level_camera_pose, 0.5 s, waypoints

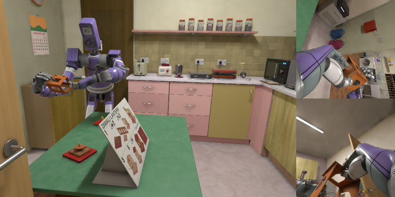R -657 213 1301, 92 0 -38, -18 -87 -46, 0, tips 16 39 124, 21 50 125, 4 50 125, -13 48 121. L -499 223 1281, -93 -5 37, 34 -51 79, 33, tips 15 -23 124, 21 -71 125, 4 -71 125, -12 -71 122. Base. Camera 1303, 1 25 97, 100 -2 0
R336553575592500462482413454000t500500500i500500500m500500500r500500500 L375556570407495537534449579033t500500500i500500500m500500500r500500500 B500500500

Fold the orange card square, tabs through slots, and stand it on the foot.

Rt503526488i498479488m500499499r501497498 L375556570407495537535449579033t500499500 B510460520
